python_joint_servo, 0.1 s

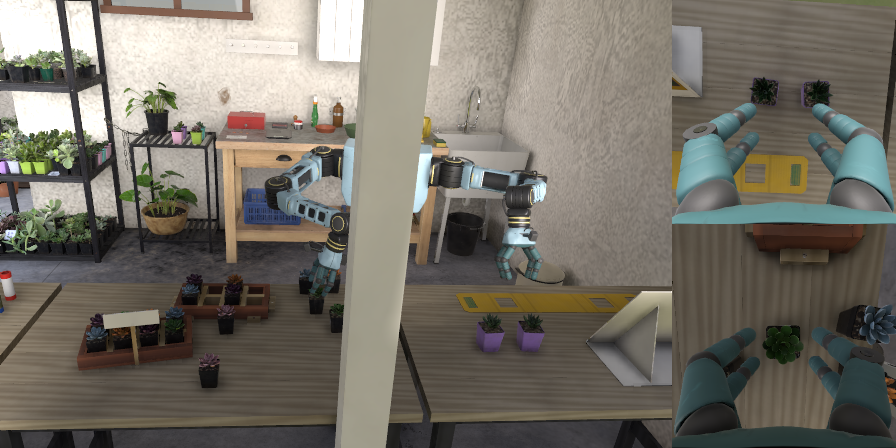R joints 79 27 -85 86 -114 103 42, 524 -160 94, 8 -31 -95, -97 -25 0, 57, tips 19 -37 131, 19 37 131, -19 37 131, -19 -37 131. L joints 91 76 -81 100 -102 82 -51, 533 418 212, 36 9 -93, 26 -97 1, 57, tips 19 37 131, 19 -37 131, -19 -37 131, -19 37 131. Torso joints 669. Base. Camera 1893 62 886, -91 -12 -39, -15 99 5
right.servo_j([1.377, 0.475, -1.476, 1.506, -1.983, 1.793, 0.741])
right.gripper.move(0.057)
right.move_thumb(0.019, -0.037, 0.131)
right.move_index(0.019, 0.037, 0.131)
right.move_middle(-0.019, 0.037, 0.131)
right.move_ring(-0.019, -0.037, 0.131)
left.servo_j([1.591, 1.320, -1.412, 1.740, -1.773, 1.439, -0.888])
left.gripper.move(0.057)
left.move_thumb(0.019, 0.037, 0.131)
left.move_index(0.019, -0.037, 0.131)
left.move_middle(-0.019, -0.037, 0.131)
left.move_ring(-0.019, 0.037, 0.131)
torso.move(0.669)
base.move(0.000, 0.000, 0.000)

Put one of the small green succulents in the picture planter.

right.servo_j([1.329, 0.465, -1.507, 1.476, -2.021, 1.731, 0.743])
right.gripper.move(0.050)
right.move_thumb(0.019, -0.033, 0.131)
right.move_index(0.019, 0.032, 0.131)
right.move_middle(-0.019, 0.032, 0.131)
right.move_ring(-0.019, -0.031, 0.131)
left.gripper.move(0.058)
left.move_thumb(0.019, 0.038, 0.131)
left.move_middle(-0.019, -0.038, 0.131)
